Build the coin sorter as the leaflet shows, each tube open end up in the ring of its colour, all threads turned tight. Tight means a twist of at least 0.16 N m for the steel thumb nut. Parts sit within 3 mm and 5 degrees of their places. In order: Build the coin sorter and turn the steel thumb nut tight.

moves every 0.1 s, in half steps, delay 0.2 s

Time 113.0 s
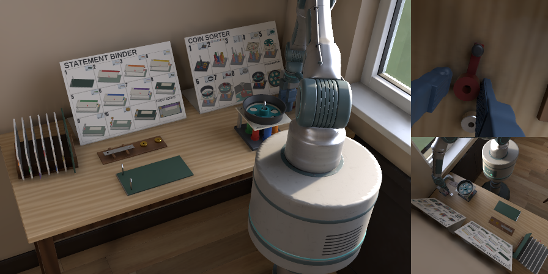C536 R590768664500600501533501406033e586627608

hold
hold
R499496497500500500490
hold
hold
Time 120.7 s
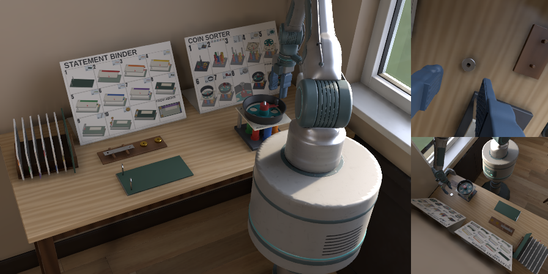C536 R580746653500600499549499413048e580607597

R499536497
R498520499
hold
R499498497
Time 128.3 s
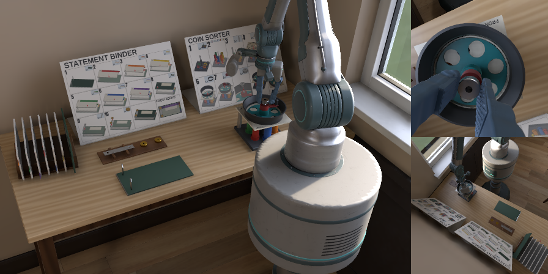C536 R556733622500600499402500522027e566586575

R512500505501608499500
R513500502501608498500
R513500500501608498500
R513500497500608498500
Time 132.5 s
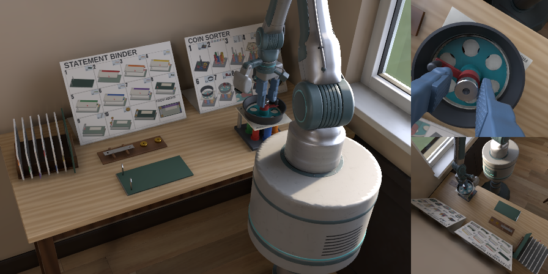C536 R557734618500600501428500431037e566585574

R516498496499386498500
R516498498499386498500
R516498499500386500500
R516498503500386500500
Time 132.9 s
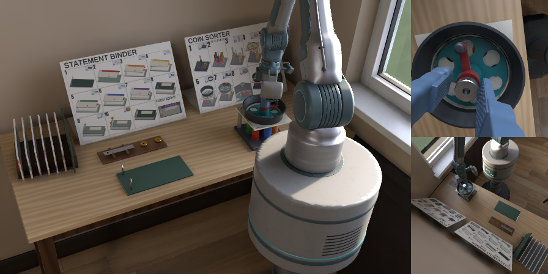C536 R560734617499600500506500400037e567585574

R514498508501386498500
R509498511501386498494
R504498510501402499500
R498498508500426500485
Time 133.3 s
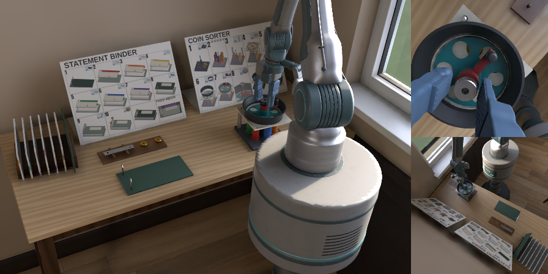C536 R563734618500600500580500440037e569585575

R497498503500456500500
hold
hold
R500496498502502500493
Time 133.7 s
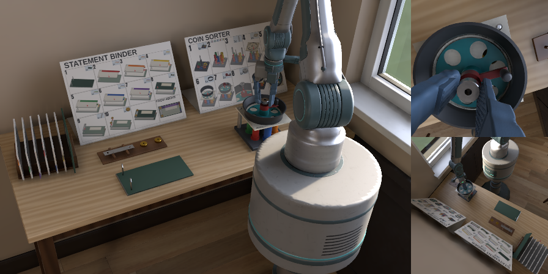C536 R563734620500600500599500483027e569586576

R499496494500522500504
R499496492500550500500
R497496488500576500500
R495496487501592502500
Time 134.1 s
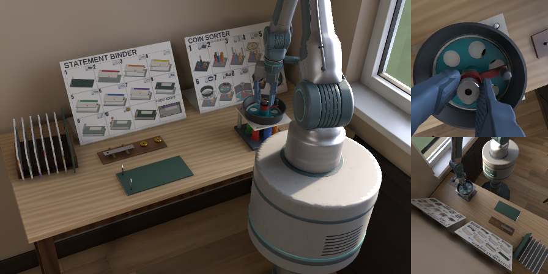C536 R563734620500600500596500472027e569586576

R491496489501604502500
R490496490498612501500
R489496491499614502500
R487496494499614502500
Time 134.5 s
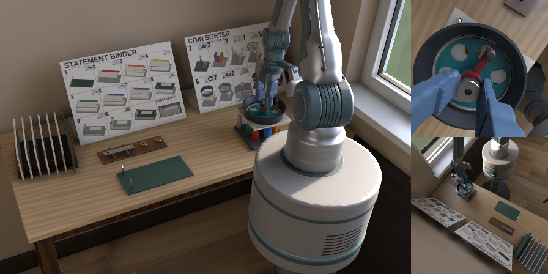C536 R562734618500600501562501422027e568585574

R486496497500616502500
R486496500500616502500
R486498503500614500500
R488498507501614502500
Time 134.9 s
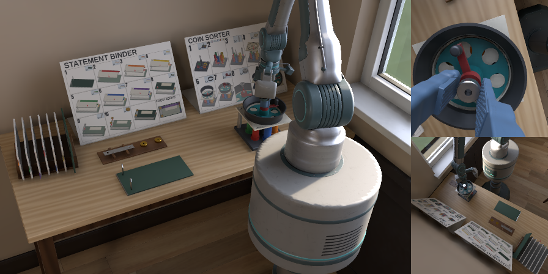C536 R559734618500600500470500405027e567585574

R490498510501616502500
R494498510501616501500
R496498511502614501500
R500498513502614501500
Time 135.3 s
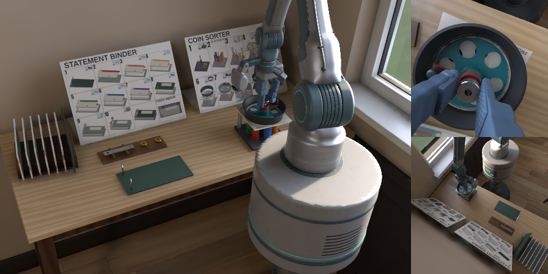C536 R556734619501600500408500462026e565586575

R503498512502614500500
R506498511502614500500
R509498512502614499500
R513498508502616499500
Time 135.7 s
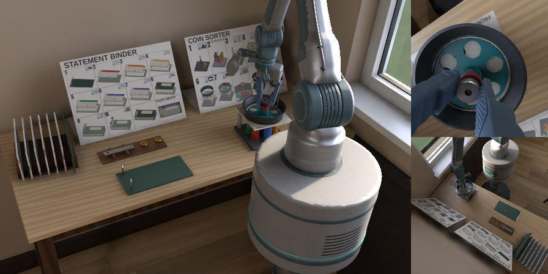C536 R556734622500600500411500546026e565587576

R514498506501616499500
R515498502501614498500
R515498499501614498500
R517498496500614498500
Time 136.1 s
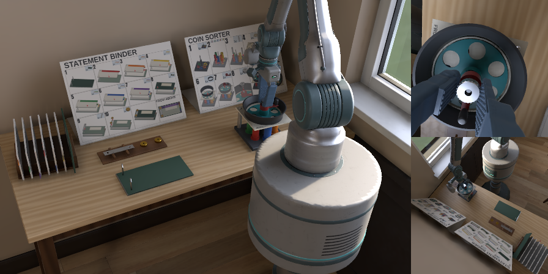C536 R558734624499600500478500598026e567587577

R515498492500614498500
R513498489499612498500
R512498488499596498500
R509498489499574499500
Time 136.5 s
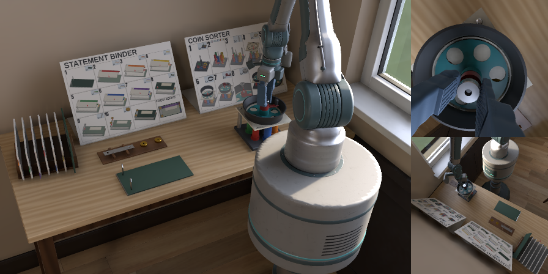C536 R561734624499600500551500586026e568587577

R504498491498544499500
hold
hold
R503498495500498500510
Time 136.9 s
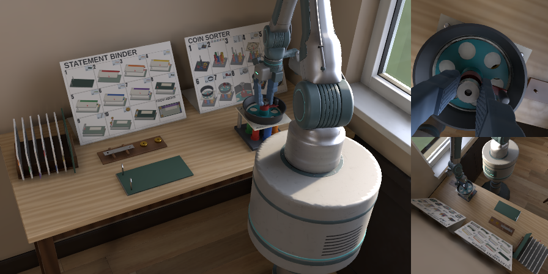C536 R562734623500600500590500543026e569586577

hold
hold
R499496497
hold
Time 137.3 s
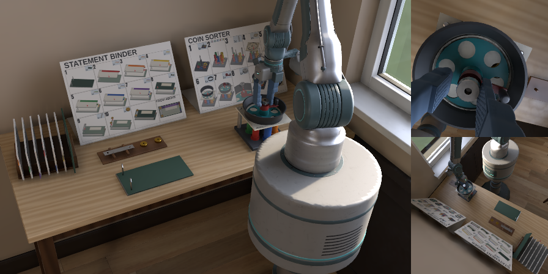C536 R563734622499600500590500544037e569586577

R499498502500478500500
R499498506500452500500
R498498508500426500500
R492496507501406498500
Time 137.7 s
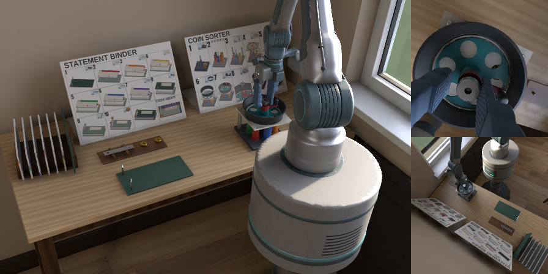C536 R563734623500600500584500554037e569586577

R487496507501394499500
R483498504500388500500
R485498500500386500500
R485496496500386500500
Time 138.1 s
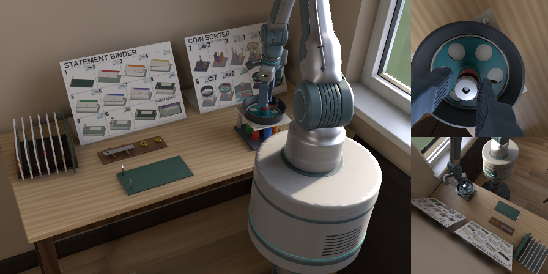C536 R561734625500600500528500596037e568587577

R484496493500386500500
R484498490500384500500
R487498486502384501500
R490498484500386503500
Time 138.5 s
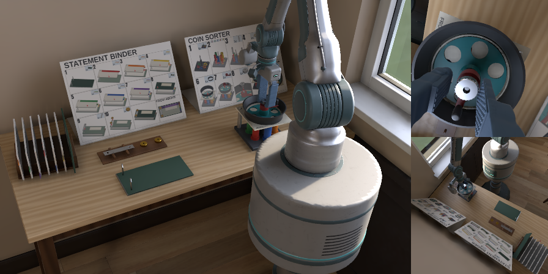C536 R558734625501600500454500589037e566587577

R494498482498386501500
R497498484500386500500
R500498484500386500500
R504496482500384500500
